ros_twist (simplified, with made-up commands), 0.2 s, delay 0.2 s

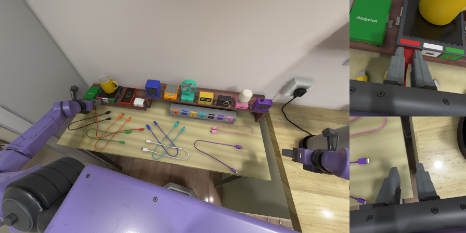R 402 -390 145, 44 5 -90, 11 -99 0, 28. L 468 608 62, 75 9 -65, 12 -99 0, 16. Base. Head 16 57. Camera 110 18 679, 52 15 -84, 28 -96 0

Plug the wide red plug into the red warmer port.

right_twist: {linear: {x: 0.006, y: 0.004, z: 0.000}, angular: {x: 0.00, y: 0.00, z: 0.00}}
right_gripper: {position: 0.028}
left_twist: {linear: {x: -0.003, y: 0.002, z: -0.003}, angular: {x: 0.04, y: 0.00, z: 0.04}}
left_gripper: {position: 0.028}
cmd_vel: {linear: {x: 0.000, y: 0.000}, angular: {z: 0.00}}
head: {pan: 0.00, tilt: 0.00}
